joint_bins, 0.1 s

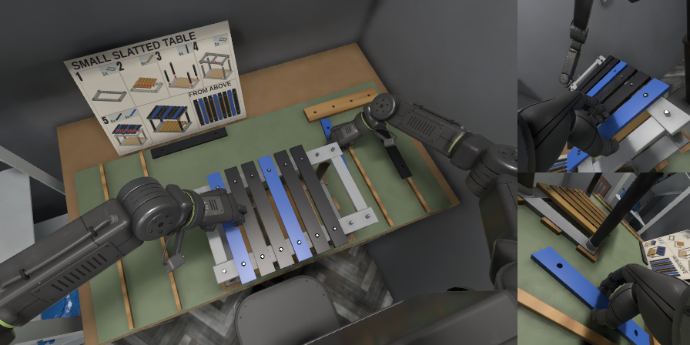R joints 48 48 -68 65 110 -60 -87, 509 -282 30, 0 0 -100, 11 99 0, 25, tips 12 20 104, 20 57 106, 5 57 105, -8 33 52, -18 33 48. L joints 97 60 -104 132 102 -50 -26, 357 111 259, 0 4 -100, 1 100 4, 36, tips 12 -15 105, 21 -63 106, 5 -63 105, -9 -35 53, -19 -34 46. Torso joints 849. Base. Camera 212 102 847, 35 -15 -92, -35 -94 2

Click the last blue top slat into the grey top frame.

128 128 128 129 128 129 128 32 128 128 128 128 128 128 128 128 128 128 128 128 128 128 127 127 129 128 128 127 128 127 114 128 128 128 128 128 128 128 128 128 128 128 128 128 128 128 128 128 128 128
